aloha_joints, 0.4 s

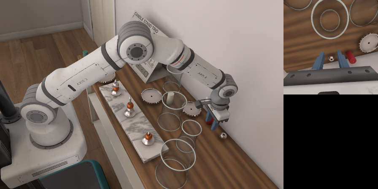R joints 21 47 76 1 52 -12, 681 -239 146, 8 -1 -100, 18 98 1, 37. Torso joints 480. Base. Camera 117 -595 865, 36 62 -70, 89 -45 6
[0.374, 0.827, 1.335, 0.025, 0.907, -0.206, 0.33, 0.480, 0.000, 0.000, 0.000]

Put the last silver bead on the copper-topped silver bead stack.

[0.370, 1.076, 0.986, 0.071, 0.917, -0.356, 0.33, 0.480, 0.000, 0.000, 0.000]
